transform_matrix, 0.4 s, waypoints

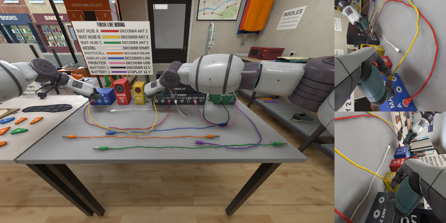R 911 79 86, 66 -2 -75, 3 100 -1, 0, tips 25 44 133, 27 72 136, 9 56 78. L 907 462 85, 66 10 -75, -2 99 12, 0, tips 24 -44 133, 27 -73 136, 9 -56 78. Base. Head 0 33. Camera 267 0 398, 84 0 -55, 0 -100 0
right matrix: -0.752 0.027 0.658 0.911 0.016 1.000 -0.023 0.079 -0.659 -0.007 -0.752 0.086; gripper: 0.000; thumb: 0.025 0.044 0.133; index: 0.027 0.072 0.136; middle: 0.009 0.056 0.078
left matrix: -0.754 -0.018 0.657 0.907 0.068 0.992 0.105 0.462 -0.654 0.124 -0.747 0.085; gripper: 0.000; thumb: 0.024 -0.044 0.133; index: 0.027 -0.073 0.136; middle: 0.009 -0.056 0.078
base: 0.000 0.000 0.000
head: 0.000 0.577

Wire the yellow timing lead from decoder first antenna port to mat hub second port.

right matrix: -0.752 0.028 0.659 0.910 0.016 1.000 -0.024 0.078 -0.659 -0.007 -0.752 0.073; thumb: 0.026 0.050 0.131; index: 0.028 0.066 0.133; middle: 0.009 0.056 0.079
left matrix: -0.754 -0.018 0.657 0.906 0.068 0.992 0.105 0.465 -0.653 0.123 -0.747 0.073; thumb: 0.025 -0.051 0.131; index: 0.028 -0.065 0.132; middle: 0.009 -0.055 0.079
